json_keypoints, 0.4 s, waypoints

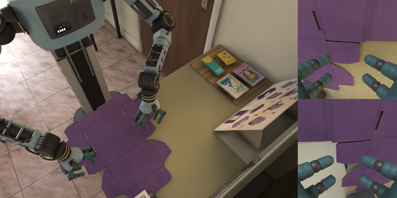R 504 -240 24, 30 28 -91, -9 96 26, 38, tips 19 -27 112, 19 27 112, -19 27 112, -19 -27 112. L 501 77 27, 33 -25 -91, 8 97 -23, 52, tips 19 34 118, 19 -34 119, -19 -34 119, -19 34 118. Base. Camera 901 -170 938, -47 29 -83, 59 81 -5
{"right": {"points": [467.5, -273.3, 133.3, 506.5, -267.8, 16.2, 501.0, -211.7, 31.6], "thumb": [18.6, -27.4, 111.9], "index": [18.6, 27.2, 111.8], "middle": [-18.6, 27.2, 111.8], "ring": [-18.6, -27.2, 111.8]}, "left": {"points": [461.2, 106.2, 135.8, 504.2, 111.4, 18.3, 498.5, 41.9, 35.0], "thumb": [18.6, 34.0, 118.4], "index": [18.6, -34.0, 118.7], "middle": [-18.6, -34.0, 118.7], "ring": [-18.6, 33.8, 118.4]}, "base": [0.0, 0.0, 0.000]}

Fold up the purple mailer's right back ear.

{"right": {"points": [499.7, -312.6, 111.3, 506.6, -270.1, -4.4, 505.1, -221.6, 28.0], "thumb": [18.6, -27.4, 112.0], "index": [18.6, 27.3, 111.7], "middle": [-18.6, 27.3, 111.7], "ring": [-18.6, -27.3, 111.7]}, "left": {"points": [435.9, 61.6, 144.3, 473.2, 105.3, 21.9, 467.6, -17.7, 39.5], "thumb": [18.6, 60.9, 131.2], "index": [18.6, -61.4, 131.4], "middle": [-18.6, -61.4, 131.4], "ring": [-18.6, 61.4, 131.1]}, "base": [0.3, 0.2, 0.000]}
